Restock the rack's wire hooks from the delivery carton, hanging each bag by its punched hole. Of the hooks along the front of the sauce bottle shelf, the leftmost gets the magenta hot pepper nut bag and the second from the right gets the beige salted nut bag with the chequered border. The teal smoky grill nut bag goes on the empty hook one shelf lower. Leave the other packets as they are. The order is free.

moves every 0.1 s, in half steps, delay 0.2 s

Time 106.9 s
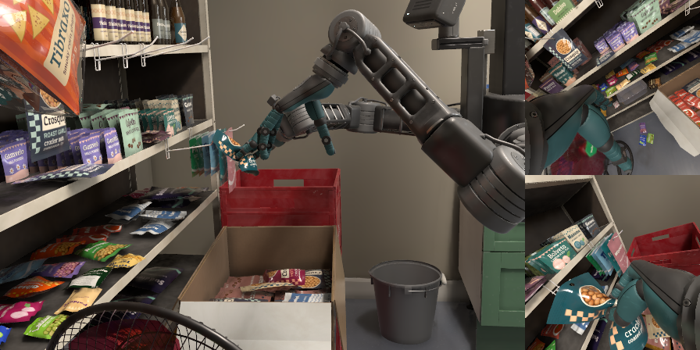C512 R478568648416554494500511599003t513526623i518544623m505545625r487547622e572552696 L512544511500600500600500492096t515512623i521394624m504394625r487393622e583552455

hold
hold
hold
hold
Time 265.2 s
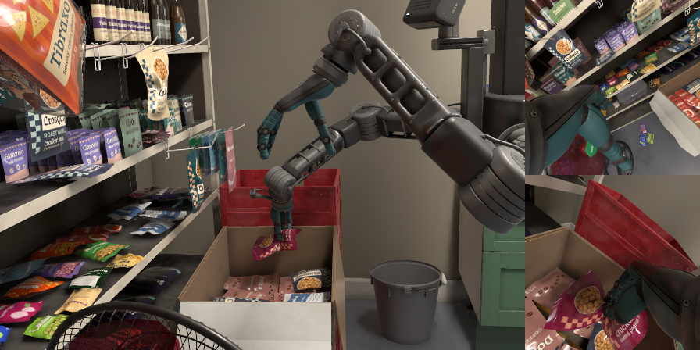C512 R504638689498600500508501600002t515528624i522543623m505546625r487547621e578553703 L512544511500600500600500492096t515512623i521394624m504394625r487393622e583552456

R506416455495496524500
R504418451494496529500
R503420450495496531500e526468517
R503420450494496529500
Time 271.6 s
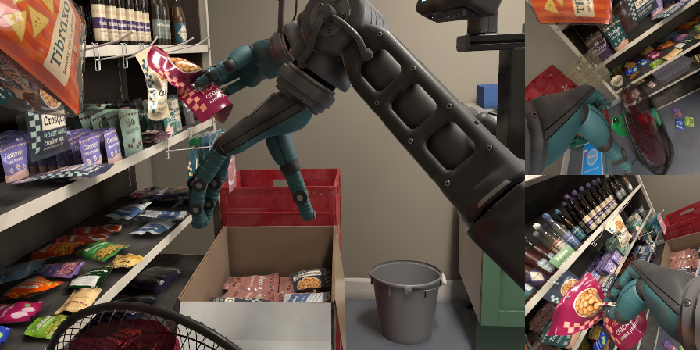C512 R471511492410535473478517596002t513528624i522543623m505547625r487547621e555508560 L494544408500600499600500492096t515512623i521394624m504394625r487393622e565552353

hold
hold
hold
hold
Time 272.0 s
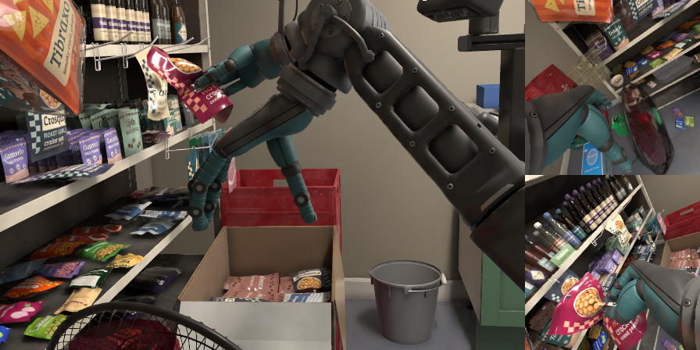C512 R471511493410535473478516596002t513528624i522543623m505547625r487547621e555508560 L494544409500600500600500492096t515512623i521394624m504394625r487393622e565552353

hold
hold
hold
hold
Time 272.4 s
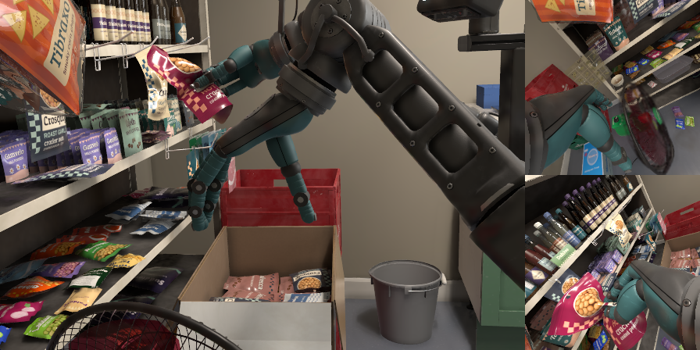C512 R471511492410535473478516596002t513528624i522543623m505547625r487547621e555508560 L494544408500600500600500492096t515512623i521394624m504394625r487393622e565552353

hold
Rt504519495
hold
hold
hold
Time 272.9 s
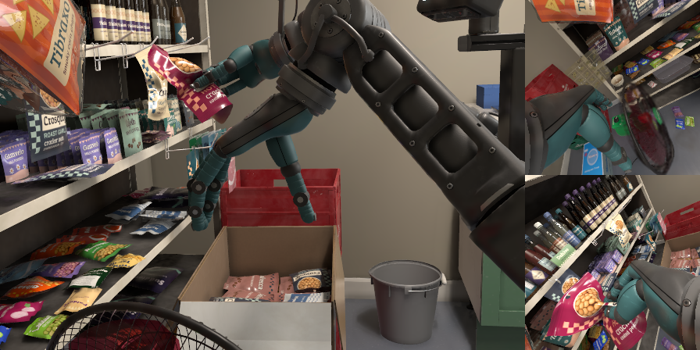C512 R471511492410535473478516596002t513528624i522543623m505547625r487547621e555508560 L494544408500600500600500492096t515512623i521394624m504394625r487393622e565552353

hold
hold
hold
hold
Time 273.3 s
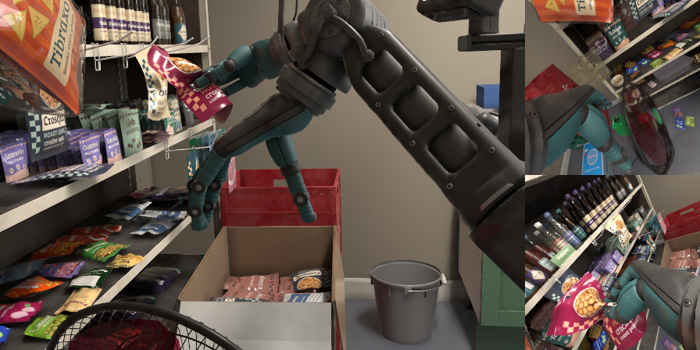C512 R471511492410535473478516596002t513528624i522543623m505547625r487547621e555508560 L494544408500600500600500492096t515512623i521394624m504394625r487393622e565552353

hold
hold
hold
hold
hold
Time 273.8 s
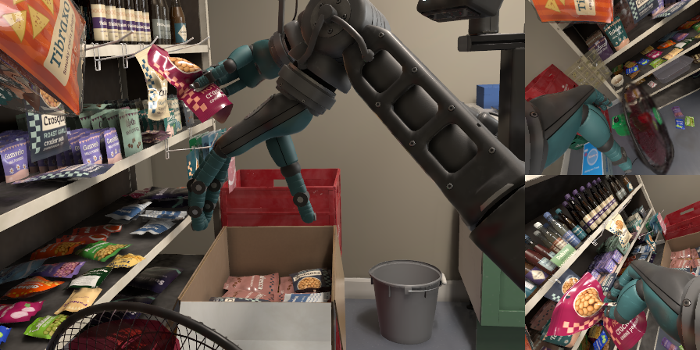C512 R471511492410535473478516596002t513528624i522543623m505547625r487547621e555508560 L494544408500600500600500492096t515512623i521394624m504394625r487393622e565552353

hold
hold
hold
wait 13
R498498501
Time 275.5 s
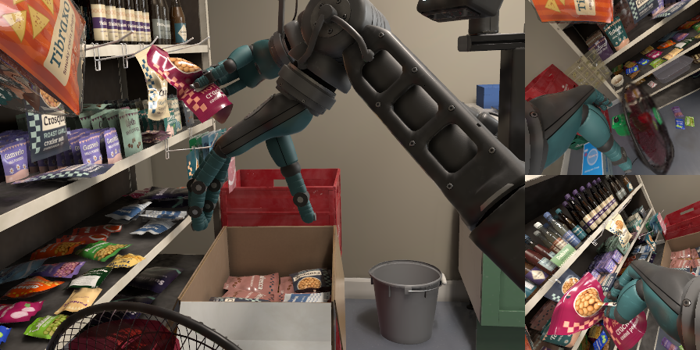C512 R471511492410535473478516596002t513528624i522543623m505547625r487547621e555508560 L494544408500600500600500492096t515512623i521394624m504394625r487393622e565552353

R494488506
R492476509
R489470513
R487470514
